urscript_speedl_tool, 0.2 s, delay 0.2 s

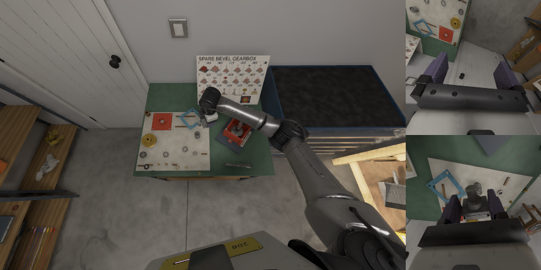R 28 624 337, 0 100 0, 35 0 -94, 54. L -455 195 178, 0 100 0, -98 0 -21, 94. Base. Head -12 68. Camera 1627, 0 93 37, 100 0 0

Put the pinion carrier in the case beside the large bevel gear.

speedl(in_tool([0.200, 0.039, -0.118, 0.00, 0.00, -0.52]), a=5) # right
rq_move(132) # right
speedl(in_tool([0.000, 0.000, 0.000, 0.00, 0.00, 0.00]), a=5) # left
rq_move(0) # left
set_base([0.000, 0.000, 0.00])
set_head([0.00, 0.00])
